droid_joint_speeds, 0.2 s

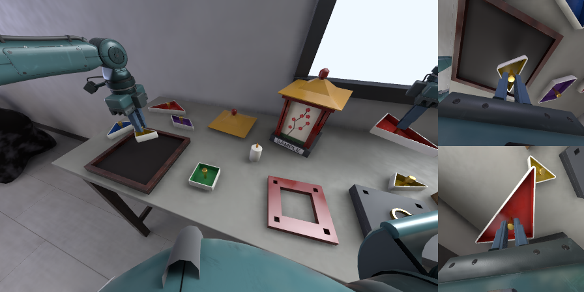R joints 133 78 -120 63 -88 105 -50, 385 -633 939, -1 0 -100, -54 84 1, 14. L joints 114 27 -114 72 114 -84 110, 557 173 906, 1 -1 -100, 94 -33 1, 14. Torso joints 249. Base. Head -10 42. Camera 112 -15 1184, 73 -13 -67, -17 -99 0

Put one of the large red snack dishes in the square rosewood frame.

[0.00, 0.00, 0.00, 0.00, 0.00, 0.00, 0.00, 1.00, -0.08, 0.01, -0.01, 0.00, -0.05, 0.08, 0.02, 1.00, 0.000, 0.000, 0.000, 0.00, 0.00, 0.00]
